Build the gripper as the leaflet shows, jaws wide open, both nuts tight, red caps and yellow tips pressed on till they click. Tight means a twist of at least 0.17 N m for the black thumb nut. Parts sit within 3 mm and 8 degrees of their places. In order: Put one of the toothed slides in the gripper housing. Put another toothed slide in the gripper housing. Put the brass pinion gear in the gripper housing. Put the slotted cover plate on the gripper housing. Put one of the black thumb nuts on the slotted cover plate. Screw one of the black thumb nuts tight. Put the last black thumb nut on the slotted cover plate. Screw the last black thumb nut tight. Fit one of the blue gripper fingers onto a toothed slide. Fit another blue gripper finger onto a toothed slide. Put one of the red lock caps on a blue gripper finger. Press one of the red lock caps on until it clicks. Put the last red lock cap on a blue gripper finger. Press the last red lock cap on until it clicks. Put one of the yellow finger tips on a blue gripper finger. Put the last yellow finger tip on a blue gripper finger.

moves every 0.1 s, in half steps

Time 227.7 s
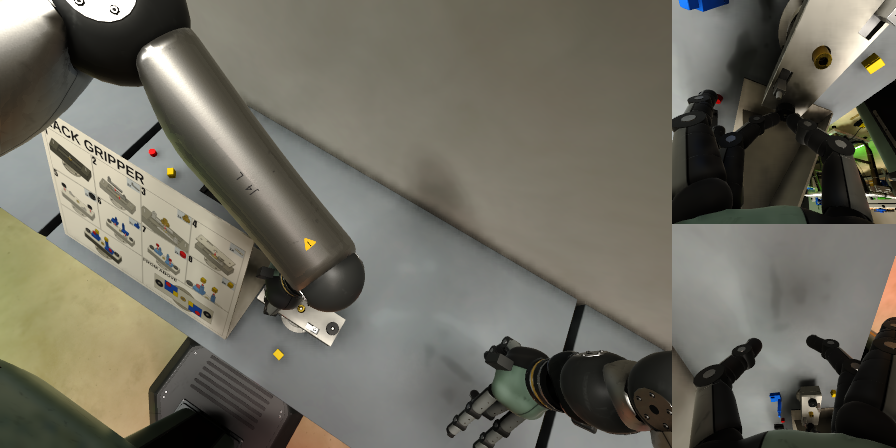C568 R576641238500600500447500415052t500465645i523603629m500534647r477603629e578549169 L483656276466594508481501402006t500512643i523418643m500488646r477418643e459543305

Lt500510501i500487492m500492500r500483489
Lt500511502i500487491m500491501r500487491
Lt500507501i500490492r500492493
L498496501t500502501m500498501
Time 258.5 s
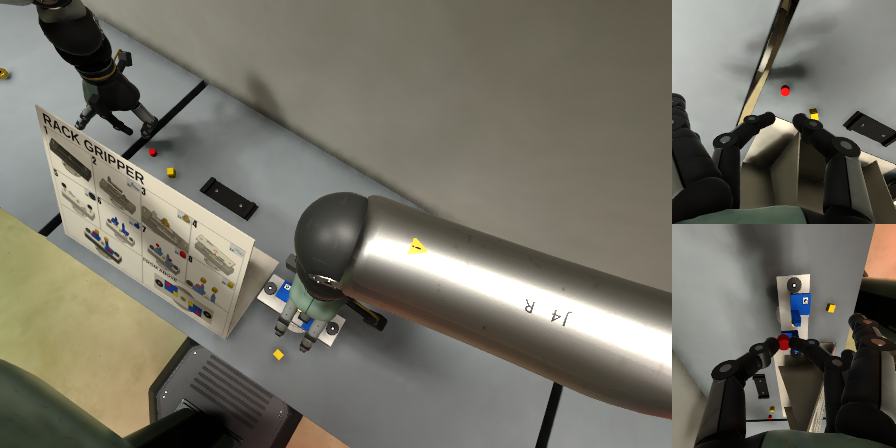C568 R505635267500600501443501418009t500486644i523578645m500512646r477578645e564535235 L405656360499600492599500484019t500519645i523398629m500482646r477398629e352551327

R502562432498542501500
R500568463498522501500
R498552487e499536513
R498528497
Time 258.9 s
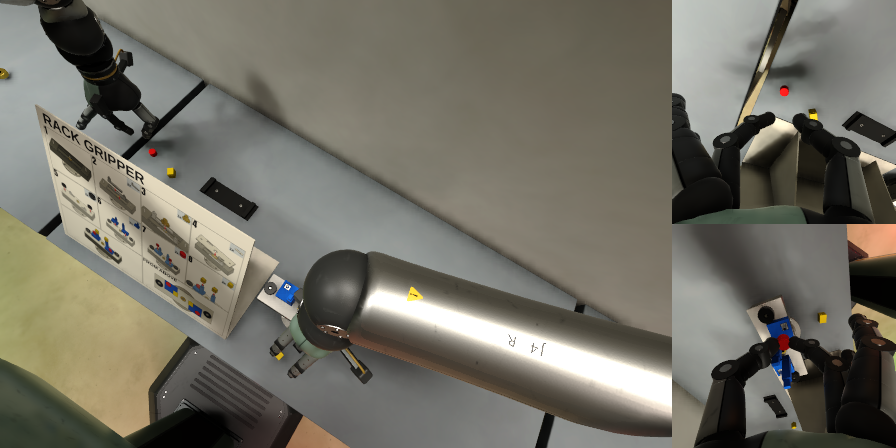C568 R505648258500600500427500431009t500486644i523578645m500512646r477578645e567544235 L405656360499600492599500484019t500519645i523398629m500482646r477398629e353551327

hold
hold
hold
R500516497
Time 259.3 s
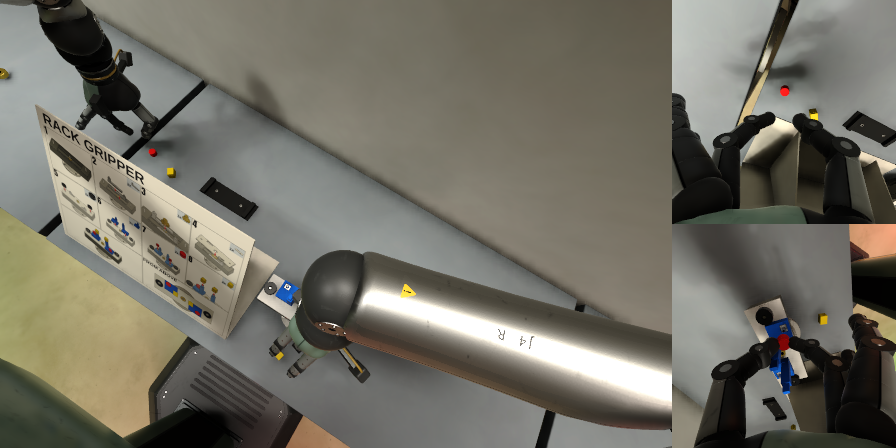C568 R505649258500600500427500431009t500486644i523578645m500512646r477578645e567545236 L405656360499600492599500484019t500519645i523398629m500482646r477398629e352551327

R499530498
R499526498
R500516497502500499500
hold
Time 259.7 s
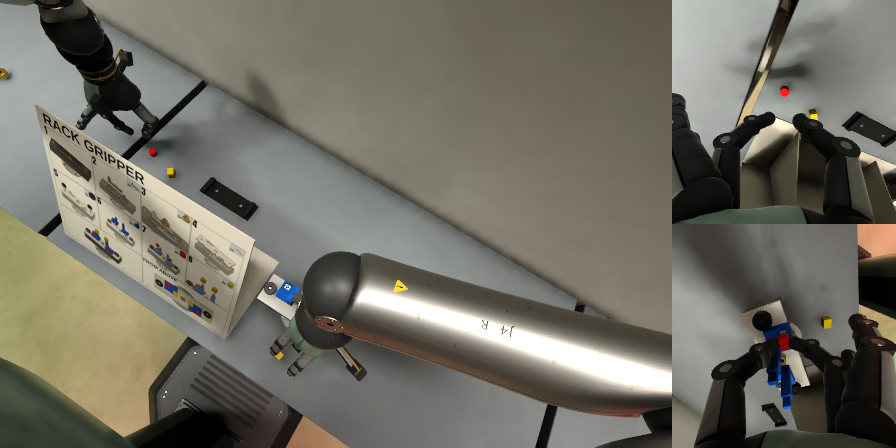C568 R505654258500600500427500431009t500486644i523578645m500512646r477578645e566549237 L405656360499600492599500484019t500519645i523398629m500482646r477398629e353551327

hold
hold
hold
hold
R500502497
